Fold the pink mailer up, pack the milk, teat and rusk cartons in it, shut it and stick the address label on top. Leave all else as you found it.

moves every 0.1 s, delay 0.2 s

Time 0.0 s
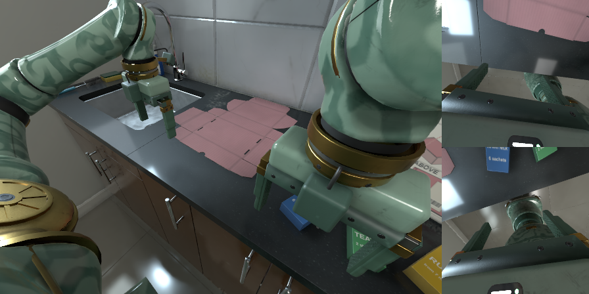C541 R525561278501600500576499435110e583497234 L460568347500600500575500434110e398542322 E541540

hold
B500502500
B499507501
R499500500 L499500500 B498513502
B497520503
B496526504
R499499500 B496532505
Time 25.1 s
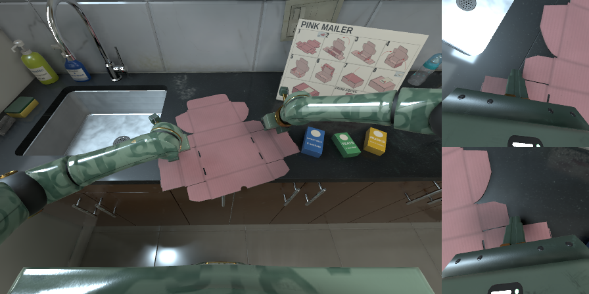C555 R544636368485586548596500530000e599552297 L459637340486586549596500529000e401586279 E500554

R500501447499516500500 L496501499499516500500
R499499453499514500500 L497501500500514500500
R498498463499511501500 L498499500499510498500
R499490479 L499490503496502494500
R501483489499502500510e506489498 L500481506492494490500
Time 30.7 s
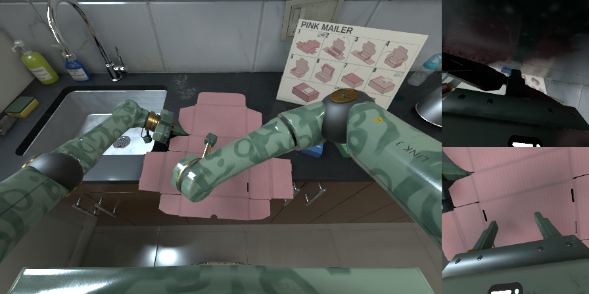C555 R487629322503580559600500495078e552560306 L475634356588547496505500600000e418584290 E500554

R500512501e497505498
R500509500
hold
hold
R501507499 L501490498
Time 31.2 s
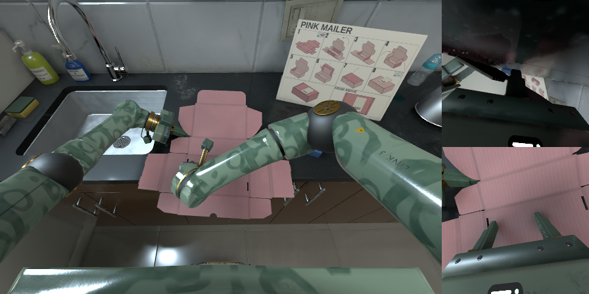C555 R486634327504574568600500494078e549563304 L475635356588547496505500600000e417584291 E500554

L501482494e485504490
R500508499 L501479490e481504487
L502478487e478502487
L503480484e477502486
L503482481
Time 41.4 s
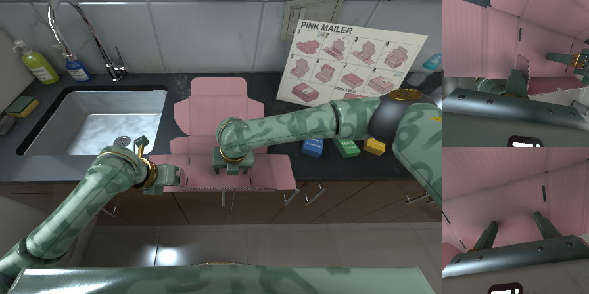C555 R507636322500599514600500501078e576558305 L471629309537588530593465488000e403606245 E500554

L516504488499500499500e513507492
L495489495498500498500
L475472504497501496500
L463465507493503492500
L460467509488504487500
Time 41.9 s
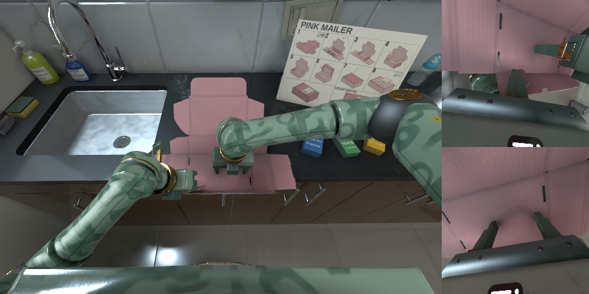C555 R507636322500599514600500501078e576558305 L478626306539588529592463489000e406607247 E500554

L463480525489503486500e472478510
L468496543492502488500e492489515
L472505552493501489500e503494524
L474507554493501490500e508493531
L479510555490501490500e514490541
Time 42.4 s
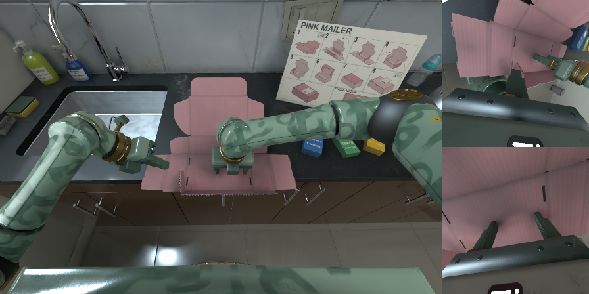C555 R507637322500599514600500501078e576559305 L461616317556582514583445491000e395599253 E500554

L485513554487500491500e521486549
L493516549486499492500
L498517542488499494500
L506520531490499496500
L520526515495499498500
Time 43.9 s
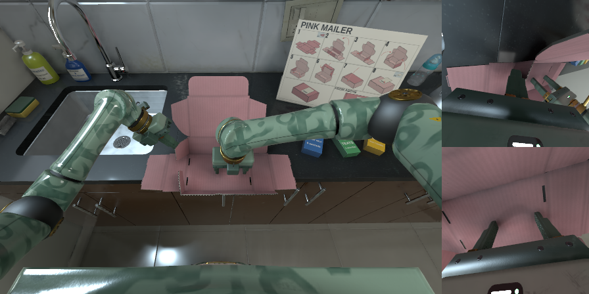C555 R507636322500599514600500501078e576559305 L469626336555584501584445500000e408597273 E500554

L530507509
L523511511
L514510511
L506506506
L502502502
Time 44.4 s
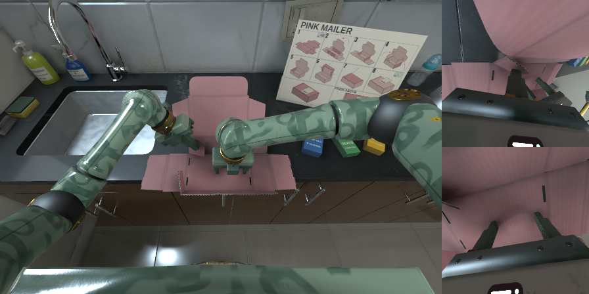C555 R507637322500599514600500501078e576559305 L483628338554584500584446501000e419598278 E500554

hold
hold
hold
hold
L500501502
hold
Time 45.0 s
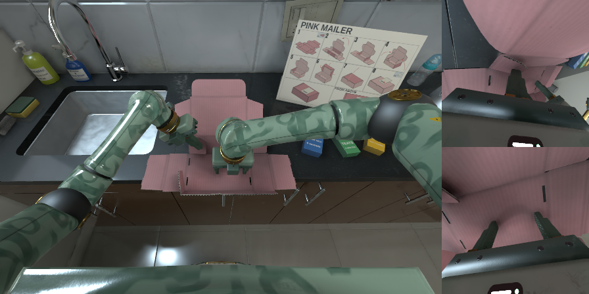C555 R507637322500599514600500501078e576559305 L484629339554584500584446501000e419598278 E500554

hold
hold
hold
L494493489502500503510
R503505500500500500491 L489486478504500507521
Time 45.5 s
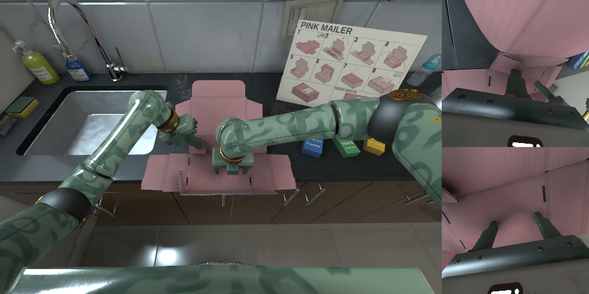C555 R507637322500599514600500501078e576559305 L484629340555584500584445501000e420598278 E500554

R506487501 L493489471507500512500
R512466501501500502464 L501496469509499517519e492504491
R521451501502499509500 L507504473507498520500e504502500
R531453501502498516475 L509509480504498522521e514497511
R539468510500497522500 L510511487501498522500e522494518
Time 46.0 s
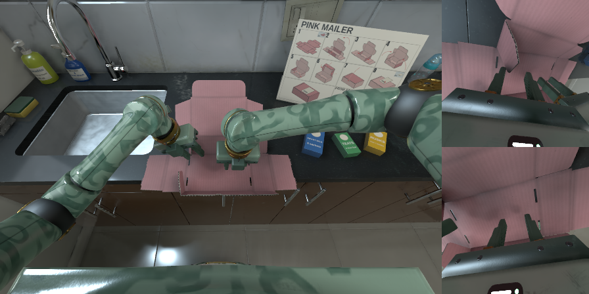C555 R512624322494599515600505501033e586551304 L482626325533594512595467497040e414599273 E500554

R544485519497497526494 L511513491500497521510
R546498525495497527500 L509516494500498516500
R545505530494497527494 L507518496500499510504
R541509536492498525500 L504517497
R535512540490499523500 L504515498500500501503
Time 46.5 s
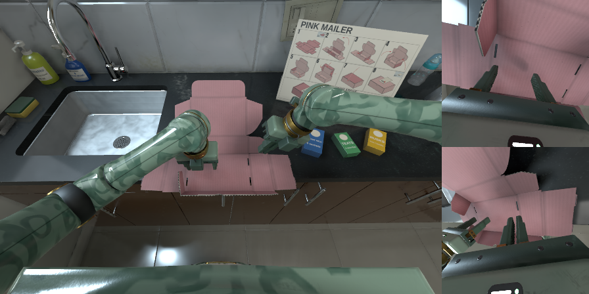C555 R534617332450587507587549504000e617555282 L486634321500599514600500500075e424597280 E500554

R521515539489500517500 L502511500
R508517537489500511500 L502508500
R498520532490500507500 L501510500
R483527518494500504500e459528518
R472530503498500500500e472528505
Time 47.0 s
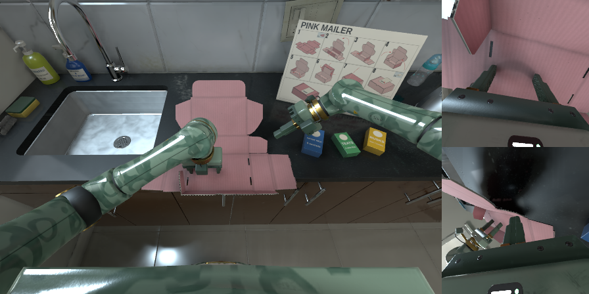C555 R544625353428568491569572492000e604566290 L488637321500599514600500500077e426599279 E500554

R477517488502500495500 L502510500
R487500479505499491500
R492490475506499488500
R490486475507499488500
R485485477506499490500
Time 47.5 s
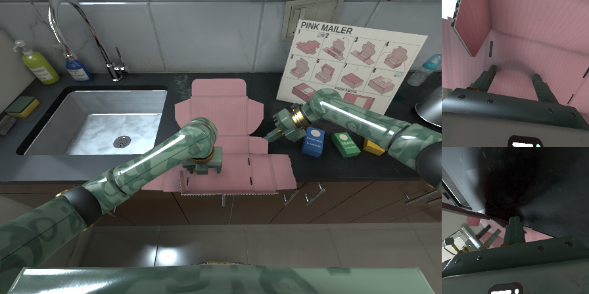C555 R534630346435576494576565495000e605570288 L488637321500599514600500500077e426599280 E500554

R481487480505500491500
R475490486
R470494493
R468501502500499500500
R470506508
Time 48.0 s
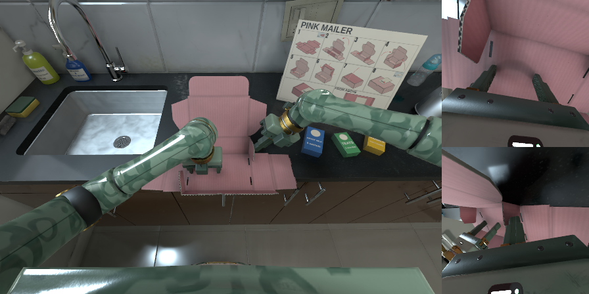C555 R523624337445584500584555500000e607565289 L488637321500599514600500500077e426599280 E500554

R477510511
R488508510 L502510500
R510493500
R531478490
R546473487501500500500
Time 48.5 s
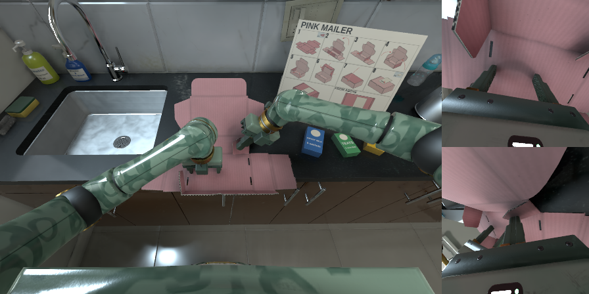C555 R515626339446584500584554501000e601566293 L488637321500599514600500500077e426599279 E500554

R550478485503500500500
R545493474508500499500
R537508460513500499500
R530516452515500499500
R524519451513499500500
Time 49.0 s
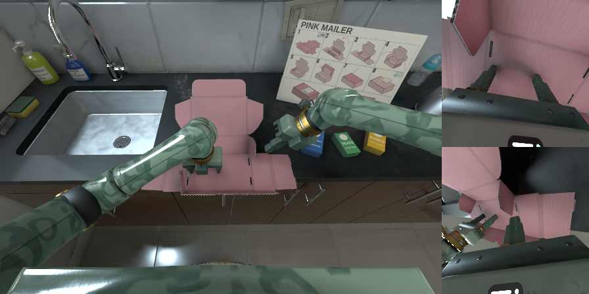C555 R538619326446584511584553507000e623560274 L488637321500599514600500500077e426599279 E500554

R515523450507499501500
R505528450503499501500
R496530452501500500500
R487527460502501497500
R472517483504502491500
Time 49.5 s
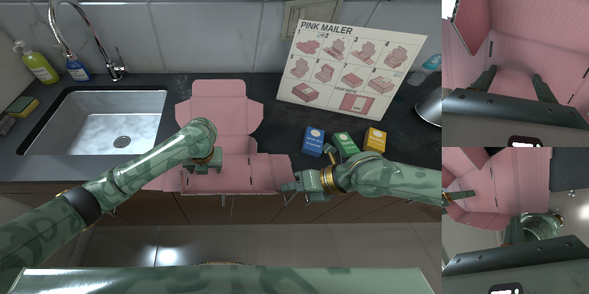C555 R543632299446581522584552514000e633560253 L488637321500599514600500500077e426599280 E500554

R465504507505504486500e470539533
R478491524504504488500e475521535
R495483531503503493500
R498483531
R490485528
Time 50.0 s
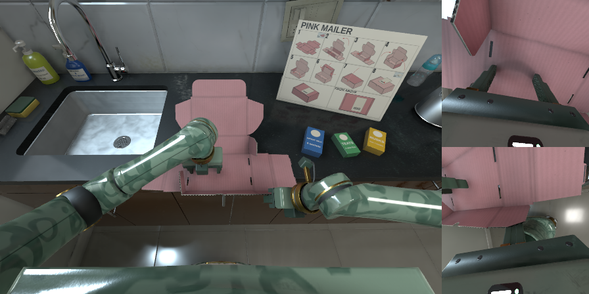C555 R532633301461587530592536513000e623572265 L488637321500599514600500500077e426599279 E500554

R480487523
R473491516
R470498506
R470503497
R475506490
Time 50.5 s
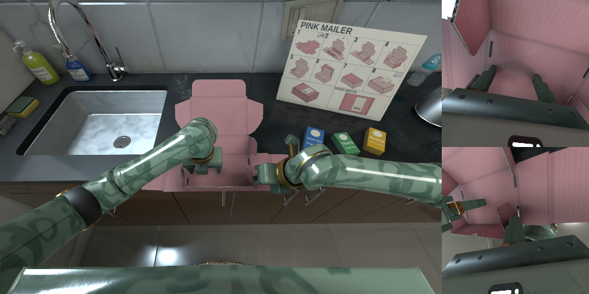C555 R523628310462588530593535513000e616574274 L488637321500599514600500500077e426599279 E500554

R483508488
R492506492
hold
hold
hold
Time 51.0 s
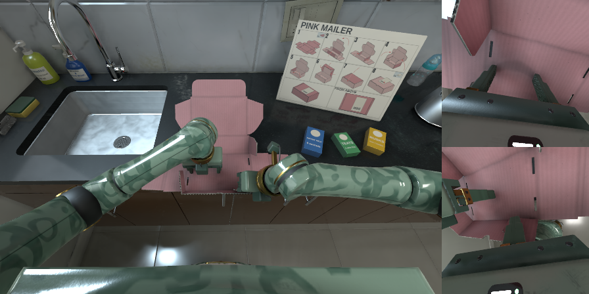C555 R513630306462588530593535513000e607581278 L488637321500599514600500500077e426599279 E500554

hold
hold
R502501502
hold
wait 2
Re499505497
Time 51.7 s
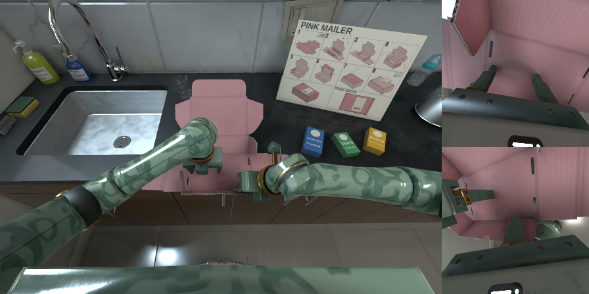C555 R514630306462587530593536513000e607580278 L488637321500599514600500500077e426599279 E500554

Re497516488
Re494525480
Re492527476
R501501501e490527475
R501501501500500499500e487527474
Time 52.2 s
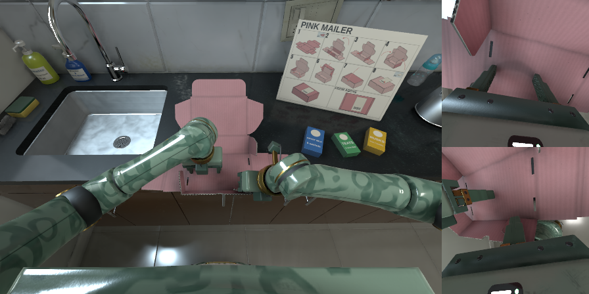C555 R514630306462588530592536513000e606586273 L488637321500599514600500500077e426599279 E500554

Re484527473
R501501501e482526473
Re487518481
hold
hold
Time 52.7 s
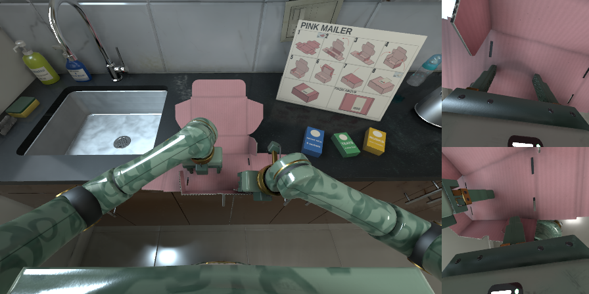C555 R514630306462588529592536513000e598602258 L488637321500599514600500500077e426599279 E500554

hold
R514486505499500501500
R530471507497499503500
R540466502493498509500
R541472494490499517500
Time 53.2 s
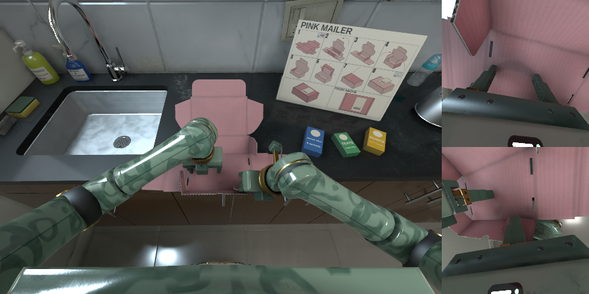C555 R518626307461587529592537513000e604598259 L488637321500599514600500500077e426599279 E500554

R537491488493505523500e547472446
R532510485497511526500e536478427
R529520484500513527500e525477426
R528523485502514527500e515477435
R528528488502515527500e500491442
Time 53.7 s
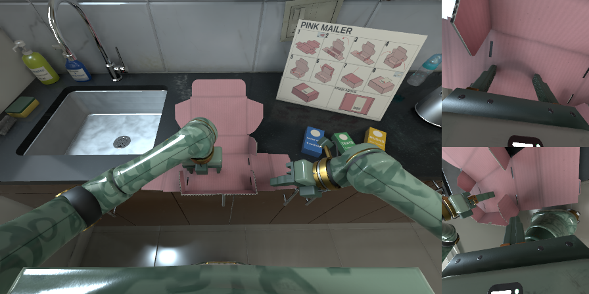C555 R537621302434570526573569500000e625582232 L488637321500599514600500500077e426599279 E500554

R529536493501517526500e476517442
R526543502501518524500e455540452
R516547510501515521500
R504537522501510514500
R494518533501505507500
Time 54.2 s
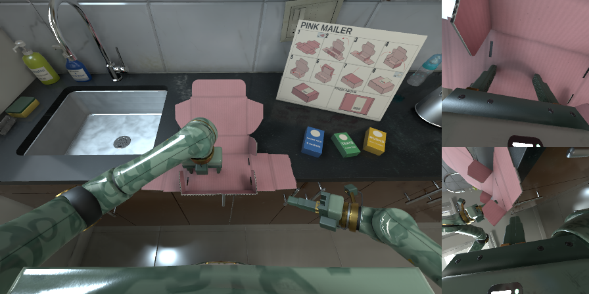C555 R551639298420534549532594486000e611593207 L488637321500599514600500500077e426599280 E500554

R492498531500502502500
R496482522
R499473511499498499500
R499468505499494498500
R495467502498487496500
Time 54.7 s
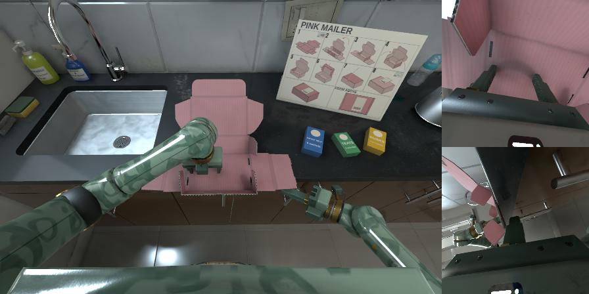C555 R549642310420525554521597486000e607600215 L488637321500599514600500500077e426599279 E500554

R490468501497480495511
R486471501497475494500
R482474501497473493536
R477482501498475493500
R473491502499479494524
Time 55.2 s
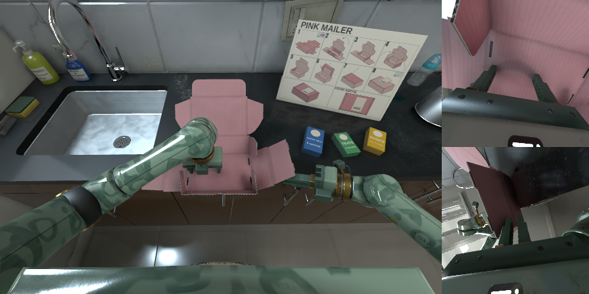C555 R545625311410533529532594490011e621589230 L488637321500599514600500500077e426599279 E500554

R469497502499486496500
R469500502499494498503
R472501501
R478500501500500500495
R494500501500500499500
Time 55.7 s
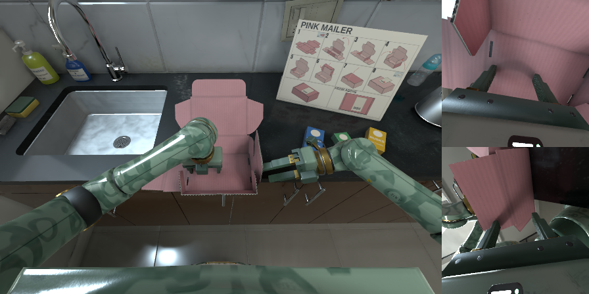C555 R528620311409542499542591500068e616591250 L488637321500599514600500500077e426599279 E500554

R514501501500500496493
R529504501500500494500
R534506501500500493490
R535507504500500494500
R533508508500500496494 L501510500499500500488
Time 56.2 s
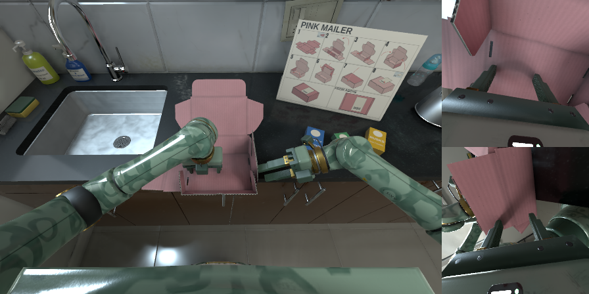C555 R530620311412547499547588500056e618588250 L488637321500599514600500500077e426599279 E500554

R528507512500500498500 L501497499
R521505516 L502478499499499500491
R513503523 L500461501496494495500
R505501531 L496457499489487488509
R500500527 L494463499483481482500
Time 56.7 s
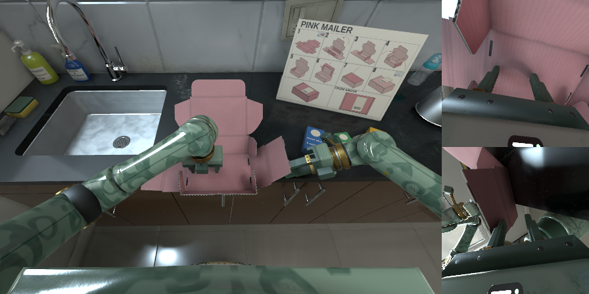C555 R545624315415552499552585501040e622583249 L488633320500599513600500501068e426597280 E500554

R499500514 L493469501480479480506e480489503
L494475500479478479500e482497495
L494482499479478479506
L493491499479478479500
L493497500480478479506
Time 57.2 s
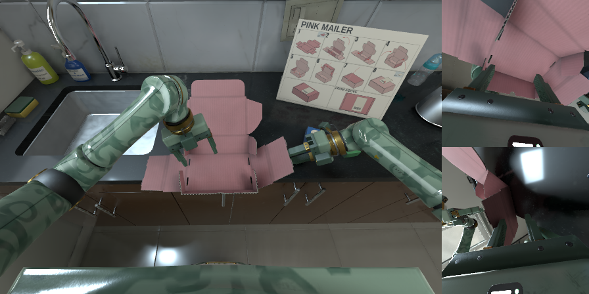C555 R547624326415552499552585501040e617585257 L486615320530595489590476537083e417590285 E500554

L493499500480478479500e490518473
L493498500480478479505
L493498501480478479500
L493498502480478479506
L492499503480478479500e499518468
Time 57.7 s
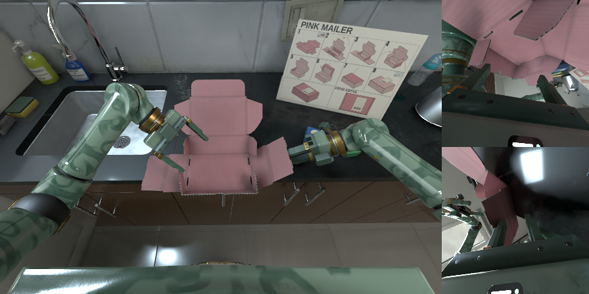C555 R547624326415553499553585501040e617585257 L482612321573564478550471582100e409599270 E500554

L491498503480478480504e502518467
L492498503482480482500
L493499503485483484500
L495499502490489489500
hold
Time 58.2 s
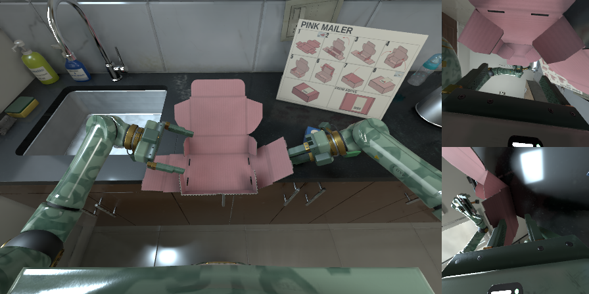C555 R547624326415553499553585501040e618585257 L477611323596528495506495600110e409607254 E500554

hold
L501501500500500500500
hold
L500500499
R499500498
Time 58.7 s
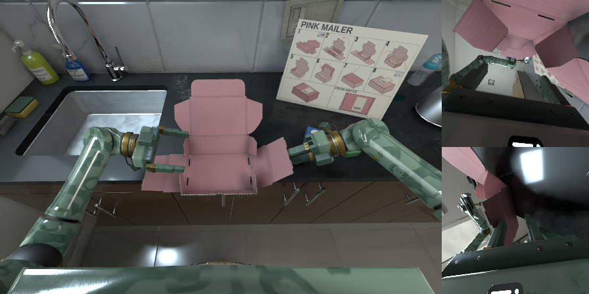C555 R547624326415553499553585501040e618585257 L476611323598521501499501600110e409607252 E500554

hold
hold
R500499500 L500501500
L500507500501500500500
L500513499502500500500
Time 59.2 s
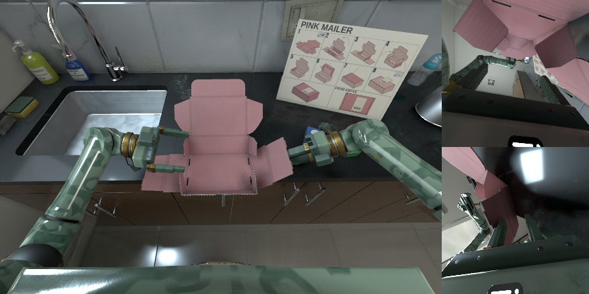C555 R547624325415553499553585501040e618585257 L476611323598521501499501600110e409607252 E500554

L500516499
L500514499
L500512499
L500511499500500500484
L500511499499500501500e506503497
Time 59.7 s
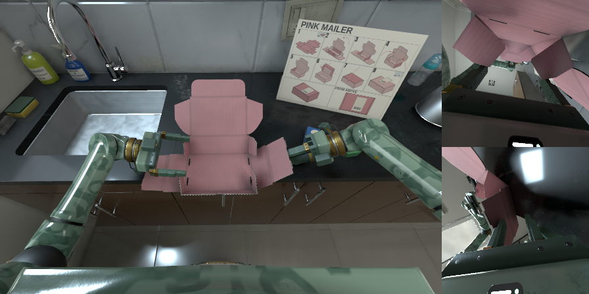C555 R547624325415553499553585501040e618585257 L476617323598520501499498600110e411608251 E500554

L500511498498500502468
L500511497498500502500
L500509497499500502478
L500512496500500502500
L501509497500500501482
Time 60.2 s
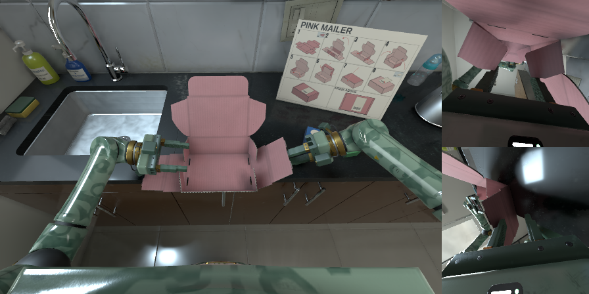C555 R547624325415553499553585501040e618585257 L476619322598520502499495600054e413610250 E500554

L501512496498500501500
L500509496497500501487
L500511496495500502500
L500509498495500501500
L500508498496500501500
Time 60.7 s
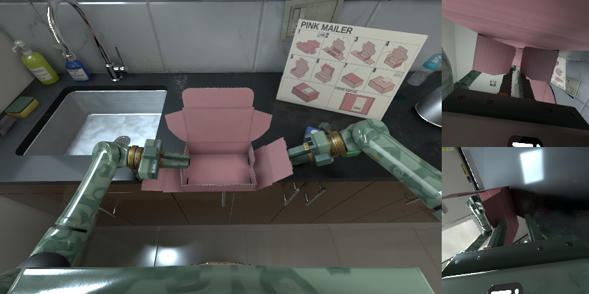C555 R547624325415553499553585501040e618585257 L476623321598520502499497600013e413610248 E500554

hold
hold
L501508499505501502500
L501509499510501502500
L501510500511500502500
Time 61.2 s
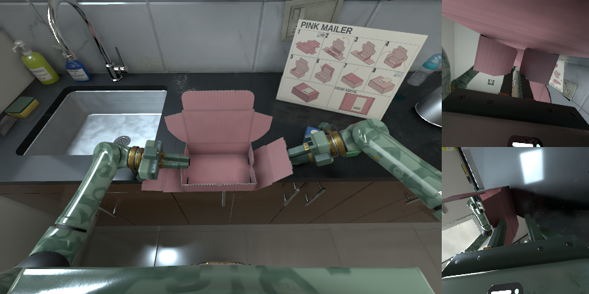C555 R547624325415553499553585501040e618585257 L476623321598519502498501600012e413610249 E500554

L501511501510500502500
L501511500506500502500
hold
hold
R487498502500500499510 L500511500501499502503
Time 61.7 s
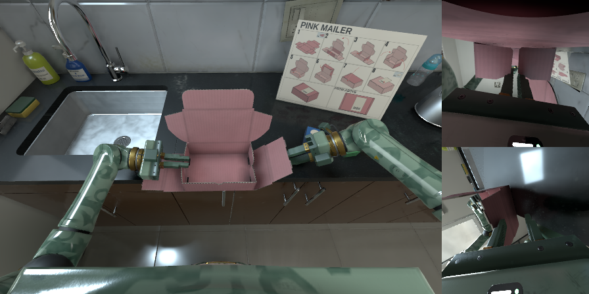C555 R547624326415553499553585501040e618585258 L476624322598519504499482598010e415611248 E500554

R474495502500500498520 L500512501503499502503
R467493502500500498500 L500513501504500502503
R466493503500500498506 L501514501504500502500
R468495503500500497500
R472497503500500497500 L501513501499499503500
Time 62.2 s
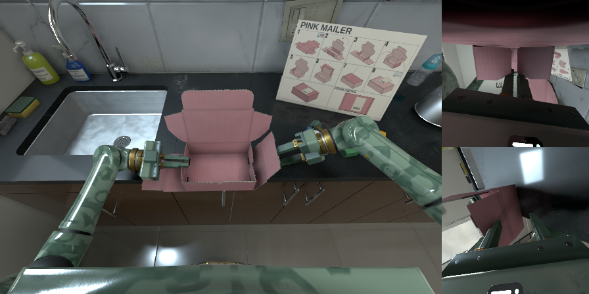C555 R536622326416555499555584501066e614587262 L476624322598518505499476597008e416611248 E500554

R476499502499500497500
R478500502499500496506
R481501502500500491500
R483502502500500486500
R488503502500500484500e490494519
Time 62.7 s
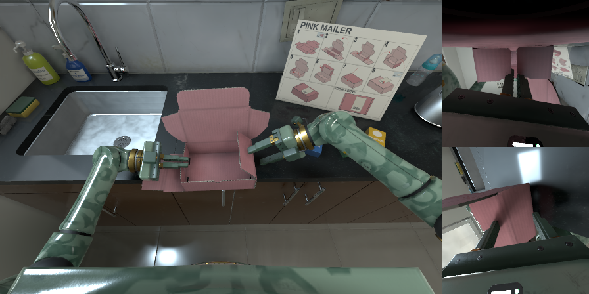C555 R523620326420560499560580501071e610588267 L476624322598518506498474597008e416612247 E500554

R493503502500500483500e490493519
R496504502500500482500
R496505502500500482497
R497507502500500482500
R497509502500500482496
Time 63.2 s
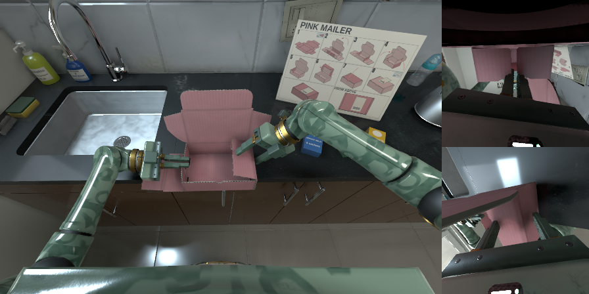C555 R518621326440580499580560501071e604585277 L476624322598518506499474597008e416612247 E500554

R499510502500500482500
R500510502500500483495
R500511502499500483500
R501512502499500482491
R502511502500500482500
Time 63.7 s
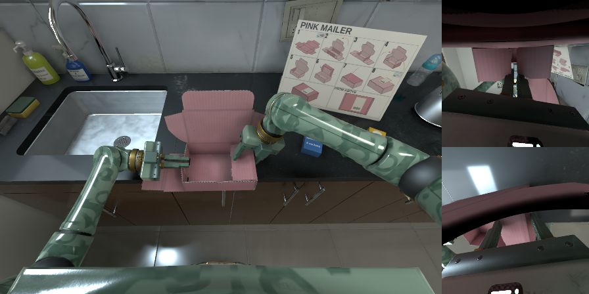C555 R517625326469595500595531502061e596580288 L476624322598518506499474597008e416612247 E500554

R502511502500500483490
R505511502500500483500
R505512502500500484490
R508509502500500486500
R506509501499500489490
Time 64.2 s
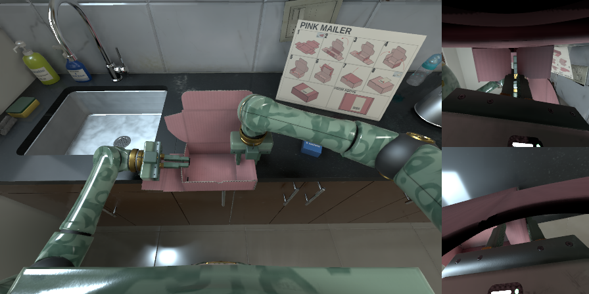C555 R519630326502600500600498501043e585575297 L476624322598518506498474597008e416612247 E500554

R505507501499500494490
R505508501499500497490
R506508501499500497490
R507509500499501496490
R506509501498501500490
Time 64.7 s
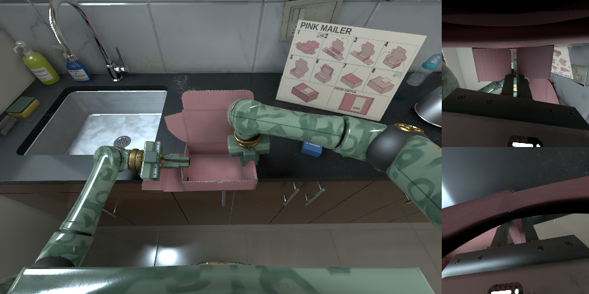C555 R522631327515599502599485502027e583573299 L476624322598518506498474597009e416612248 E500554

R504510501498501504490
R503510500499501507490
R501510500499501508491e511513488
R501510500498501504493
R501509500498500500494
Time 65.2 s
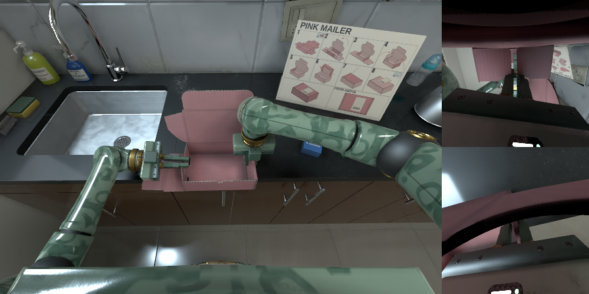C555 R523631327502600502600498502013e589576295 L476624322598518506498474597009e416612247 E500554

R500509500499500499495
R500509500499501499495
hold
hold
R499509503511501500510 L501510501e505502499
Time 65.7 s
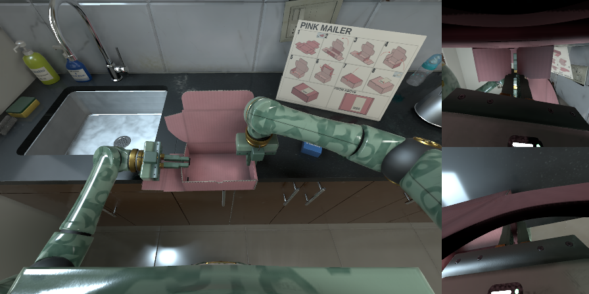C555 R523631327500600501600500502008e589576294 L476624322598518506498474597009e416612247 E500554

R500509506523501500504 L501507501
R500507507529501501500 L502505501
R501500507530500501500 L502503500
R500501506531500500500
R500499505529500500496
